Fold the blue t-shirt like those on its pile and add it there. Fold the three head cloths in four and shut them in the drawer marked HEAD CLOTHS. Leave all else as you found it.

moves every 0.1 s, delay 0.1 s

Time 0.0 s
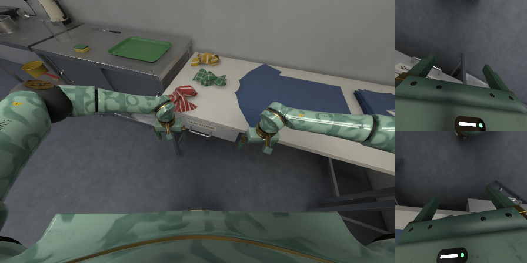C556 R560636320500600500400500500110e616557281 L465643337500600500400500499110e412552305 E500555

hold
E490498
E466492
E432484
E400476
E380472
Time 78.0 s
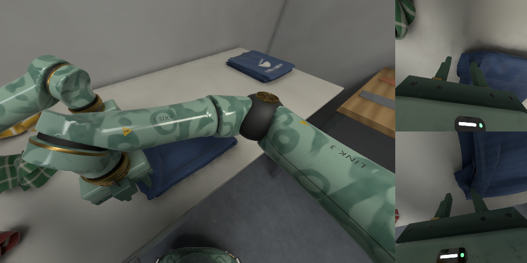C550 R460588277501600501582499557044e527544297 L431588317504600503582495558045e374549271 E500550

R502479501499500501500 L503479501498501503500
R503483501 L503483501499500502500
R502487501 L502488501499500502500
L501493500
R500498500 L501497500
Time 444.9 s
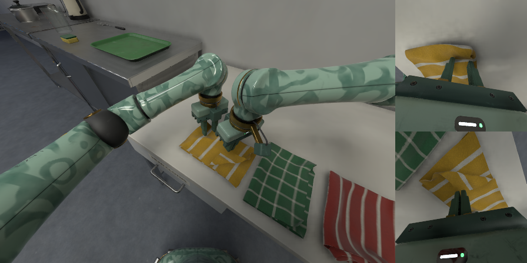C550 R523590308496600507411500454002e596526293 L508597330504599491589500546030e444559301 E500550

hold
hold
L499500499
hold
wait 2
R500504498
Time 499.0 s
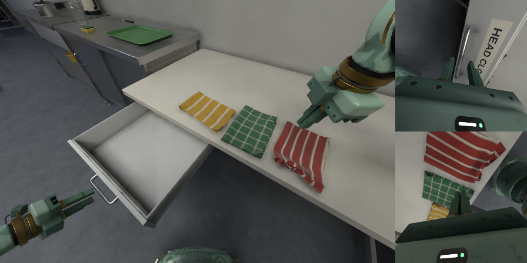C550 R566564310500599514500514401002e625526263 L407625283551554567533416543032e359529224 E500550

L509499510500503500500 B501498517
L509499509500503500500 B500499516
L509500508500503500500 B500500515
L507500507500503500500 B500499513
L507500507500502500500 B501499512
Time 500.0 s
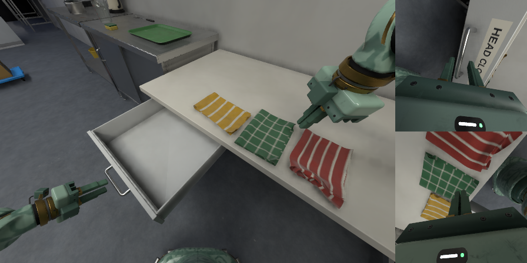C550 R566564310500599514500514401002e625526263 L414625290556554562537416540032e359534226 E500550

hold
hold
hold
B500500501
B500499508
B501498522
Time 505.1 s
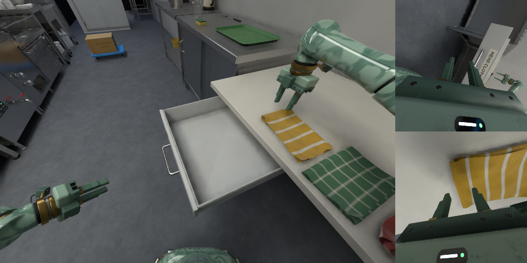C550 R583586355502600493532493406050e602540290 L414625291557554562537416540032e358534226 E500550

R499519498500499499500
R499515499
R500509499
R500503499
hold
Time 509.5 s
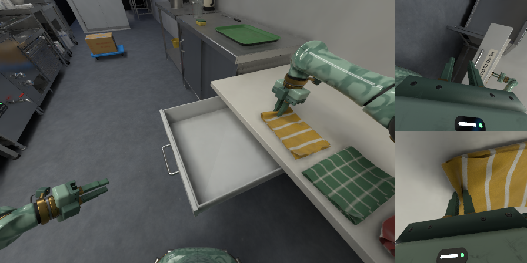C550 R583594354502600495533495406011e604544288 L414624290557554562537416540032e358534226 E500550

R502470495503498502500
R502470494503498502500
R502471492503498502500
R503472490503498501500
R503478491503499501500
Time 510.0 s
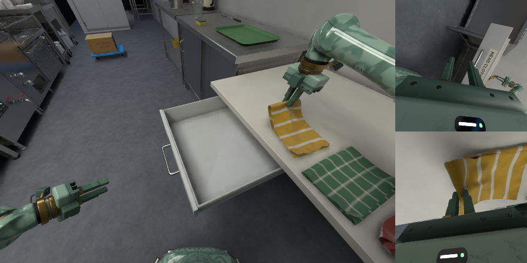C550 R584578351499600502537502407011e610537284 L414625291557554562537416540032e359534226 E500550

R502484493502499501500
R501492496
hold
hold
hold
hold
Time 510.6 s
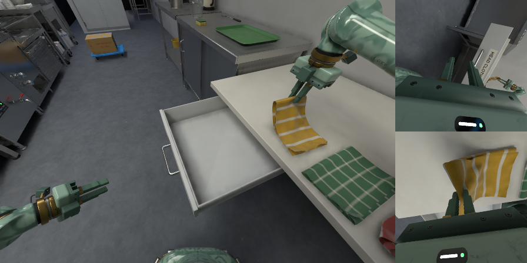C550 R585574349499600504538504407011e612536282 L414625291557554562537416540032e358534226 E500550

hold
R502492497
R503483495
R505473491501500500500
R505467488501500501500
R504464485501500501500
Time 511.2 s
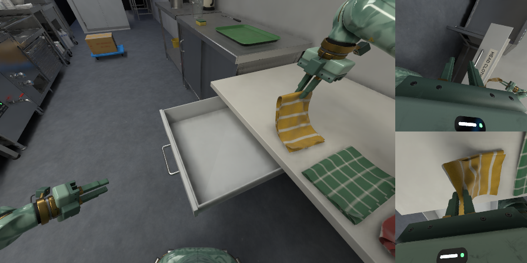C550 R586564346498600505538505407011e614530279 L414625291557554562537416540032e358534226 E500550

R501464483501500501500
R496467481501500500500
R491470478501500500500
R486475476502500501500
R481480474
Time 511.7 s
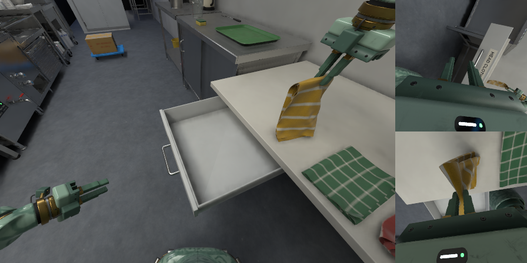C550 R583548335497600509537509408011e618521273 L414625291557554562537416540032e359534226 E500550

R476488473501500501500
R472495474
R469499476500500501500
R467502479500499501500
R465504481
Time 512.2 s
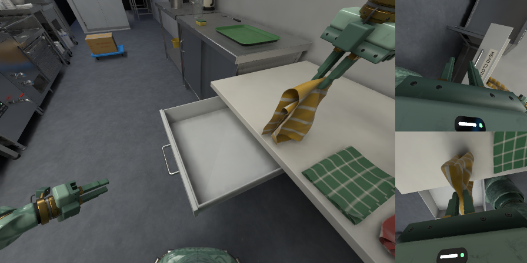C550 R568545323496599511538511408011e618518271 L414625291557554562537416540032e358534226 E500550

R465504482501500501500
R464505483
R464506484
R464508486500500501500
R465510487
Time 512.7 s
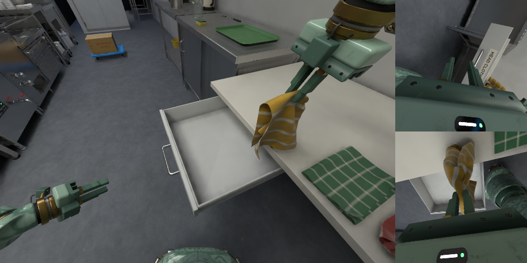C550 R550548314496599512537513408011e613515276 L414625291557554562537416540032e359534226 E500550

R467514488
R469519490501500501500
R474525492
R479530494
R483534496
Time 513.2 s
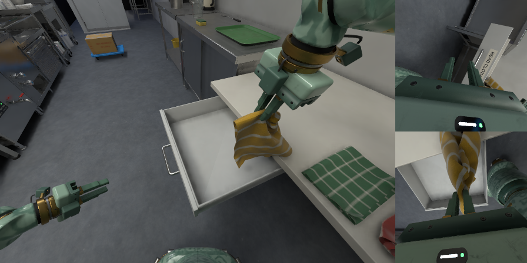C550 R534560310495599513537514408011e606518284 L414625291557554562537416540032e359534226 E500550

R486534497
R490528498
R493520499
R497510500
R499503500
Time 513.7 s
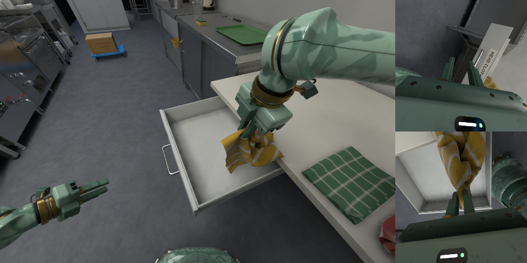C550 R529573309495599513537514408011e603525288 L414625290557554562537416540032e359534226 E500550

hold
hold
hold
hold
hold
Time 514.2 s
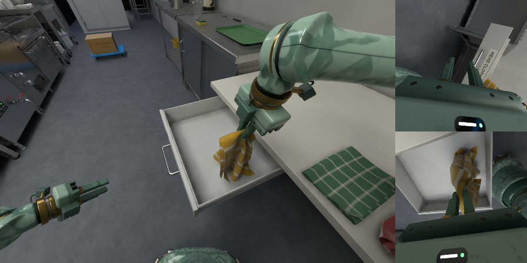C550 R529573309495599513537514408011e603525288 L414625291557554562537416540032e359534226 E500550

hold
hold
hold
hold
hold
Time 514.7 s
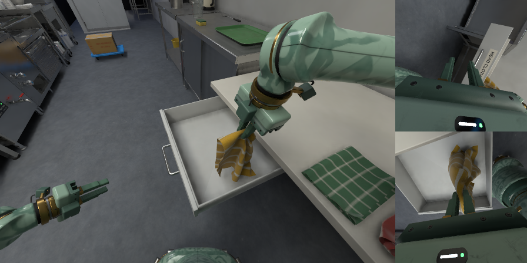C550 R529573309495599513537514408011e603525288 L414625291557554562537416540032e359534226 E500550

hold
hold
hold
hold
hold
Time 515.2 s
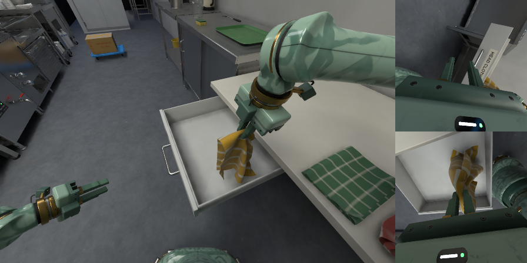C550 R529573309495599513537514408011e603525288 L414625291557554562537416540032e359534226 E500550

hold
hold
hold
hold
hold
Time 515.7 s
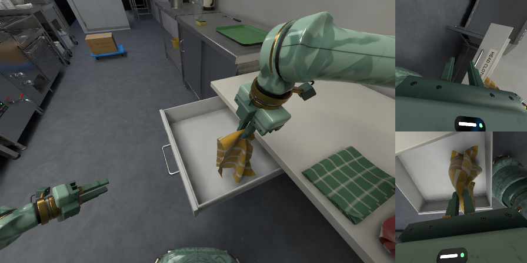C550 R529573309495599513537514408011e603525288 L414625291557554562537416540032e359534226 E500550

hold
hold
hold
hold
hold
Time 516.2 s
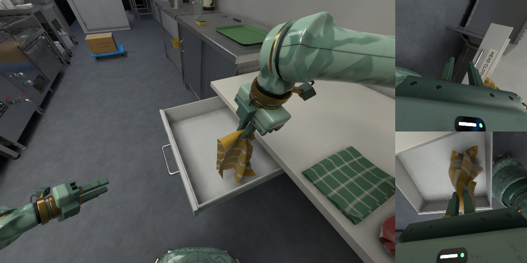C550 R529573309495599513537514408011e603525288 L414625291557554562537416540032e359534226 E500550

hold
hold
hold
hold
hold
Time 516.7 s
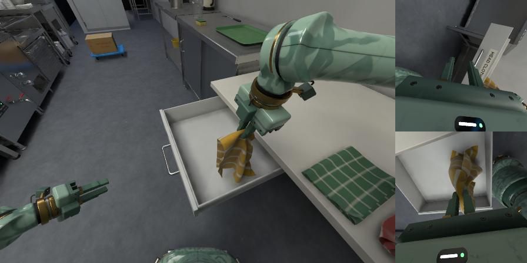C550 R529573309495599513537514408011e603525288 L414625291557554562537416540032e359534226 E500550

hold
hold
hold
hold
R500490500
R499479502
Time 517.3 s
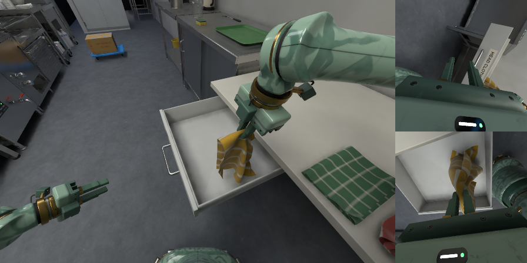C550 R529572309495599513537514408011e602524288 L414625290557554562537416540032e358534226 E500550

R500467505501500499500
R501459508502500499500
R504455510
R508455511502500500500
R513458514503500499500
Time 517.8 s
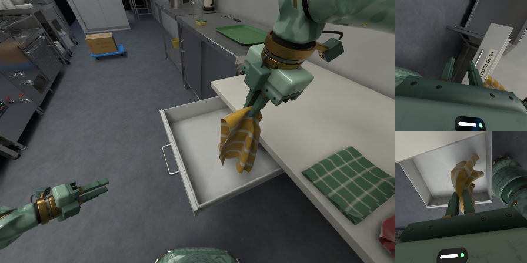C550 R531551314495599515538516409011e601512285 L414625291557554562537416540032e359534226 E500550

R518462517504500499500
R524467521504500499500
R529472523504500498500
R533478525504501498500
R535482526504501498500
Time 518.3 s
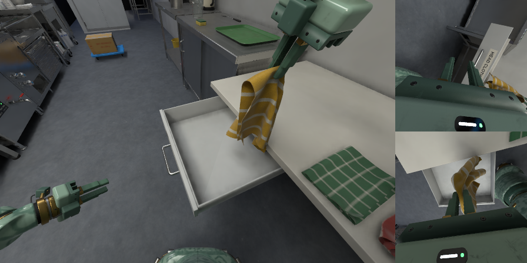C550 R544534325497598522538521410011e604506280 L414625291557554562537416540032e359534226 E500550

R537488526504500498500
R538493526504500498500
R539498526504501497500
R540500525505501496500
R541502524505500496500
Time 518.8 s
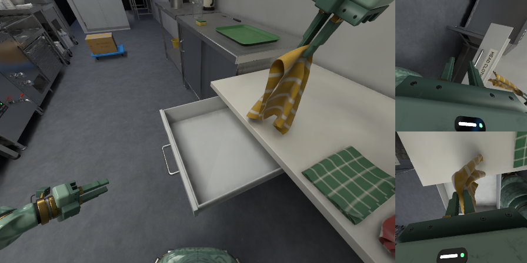C550 R565531339502596528538525411011e609511278 L414625290557554562537416540032e359534226 E500550

R542502522504501496500
R543502521504501496500
R543503520504501496500
R544503519504500496500e506517500
R544503517504500496500
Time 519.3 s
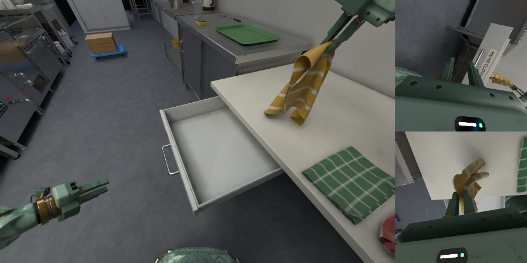C550 R588532350508594534539528413011e613518278 L414624290557554562537416540032e358534226 E500550

R545503516504501496500
R545502514504501496500
R545502512504501496500
R546502510503501495500
R547502507503501495500
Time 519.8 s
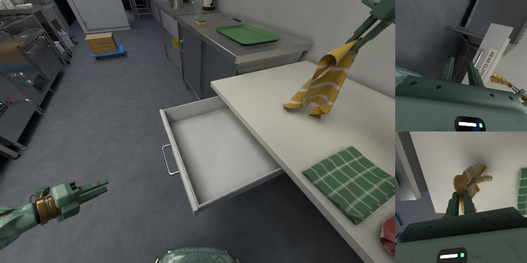C550 R612533357514591538540530414011e615523277 L414624290557554562537416540032e358534226 E500550

R547502505503501495500
R547501503502501495500
R547502500502501495500
R546503494502501494500
R545504488502501494500
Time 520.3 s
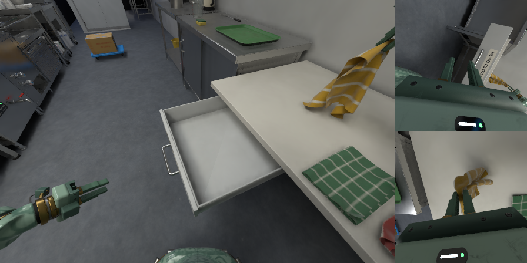C550 R637535357522589541542529414011e617525275 L414624290557554562537416540032e359534226 E500550

R539508479500501496500
R532514471497501498500
R526521468495501500500
R522527469494501501500
R519531470494501501500
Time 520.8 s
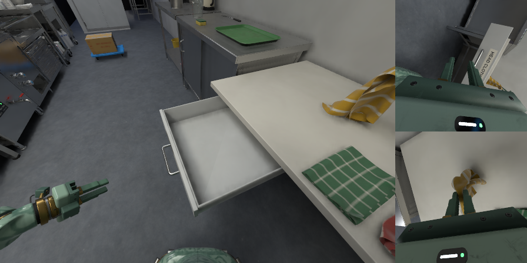C550 R654544343526590535541523412011e626531263 L414624290557554562537416540032e358534226 E500550

R518532470494501502500
R518531469493501502500
R517530468493500503500
R515530467493500504500
R514529466494500504500
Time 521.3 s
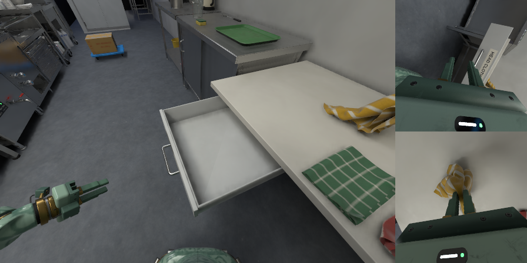C550 R663561327522594524540514409011e632536249 L414624290557554562537416540032e358534226 E500550

R514529465493500504500
R513529465493500504500
R513528464494501504500
R514527463494501504500
R515525463495500504500
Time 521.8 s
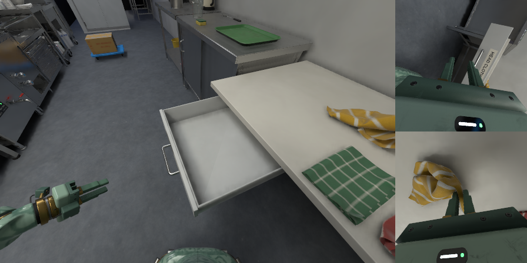C550 R670576308516598513538506408011e635537235 L414624290557554562537416540032e358534226 E500550

R516524463495500504500
R515523462495500504500
R515522463496500504500
R512517470497500503500
R509512478498500502500
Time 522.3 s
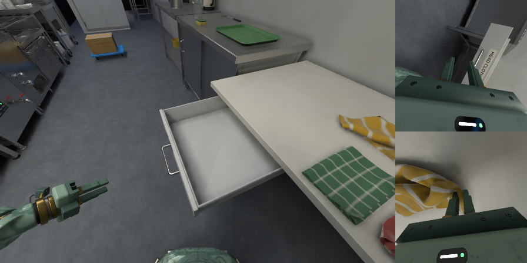C550 R678589289509599506538502408011e636535224 L414624290557554562537416540032e358534226 E500550

R505506488
R501501496499500501500
hold
hold
hold
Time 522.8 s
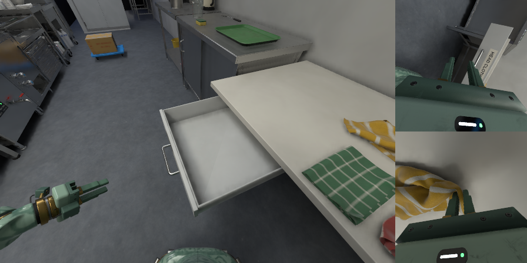C550 R679590286508600504538501408011e636535223 L414624290557554562537416540032e358534226 E500550

hold
E492500
E468500
E436500
E406500
E391500
E396500
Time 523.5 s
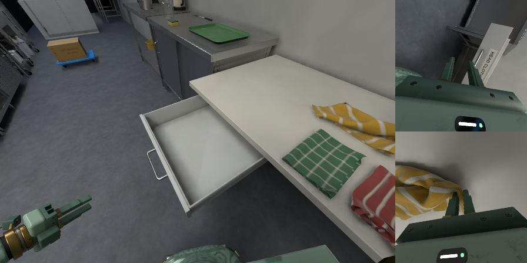C550 R657590333506600506562501421011e633535261 L401624266538554575525416548032e365534188 E484550

E422500
hold
hold
hold
hold
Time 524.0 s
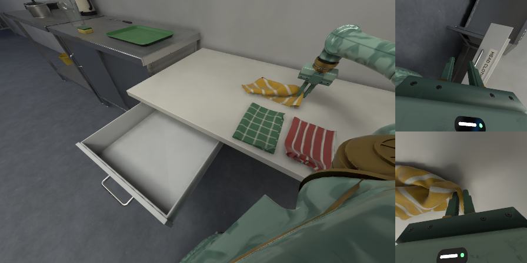C550 R615590380504600507584501446011e616535304 L395624233512554583508416554032e386534148 E465550

hold
hold
hold
R501500500500500500532
hold
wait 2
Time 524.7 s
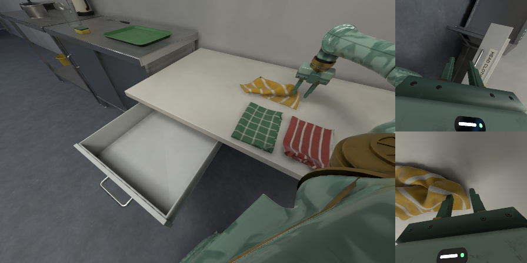C550 R615590380504600507584501446043e615535304 L395624232511554583508416554032e386534147 E465550

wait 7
R500500500
hold
hold
R500500499
R500499499
R502491499
R503482498
R503470496
R501462493499500500500e501500500
